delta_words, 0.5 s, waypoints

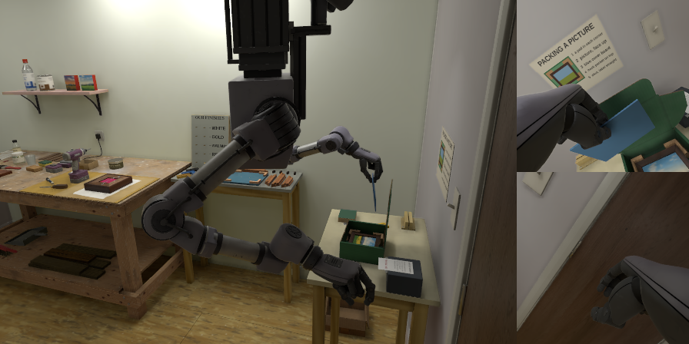R 224 589 735, 38 91 -18, 83 -42 -37, 28, tips 15 26 125, 22 68 125, 5 68 125, -11 40 66, -27 38 59. L 446 511 1362, 19 97 -15, -92 23 31, 0, tips 15 -39 124, 21 -51 126, 5 -51 125, -12 -42 56, -28 -39 51. Base. Camera 811, -1 32 95, 100 4 0

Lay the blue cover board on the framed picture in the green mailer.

R right 0 tipaway 0 open 1t500500500i500500500m500500500r500500500l500500500 L left 43 down 107 near 29 tipnear 1 cw 2 tipright 15t502480492i499512495m500509495r500501500l500500500 B500500500
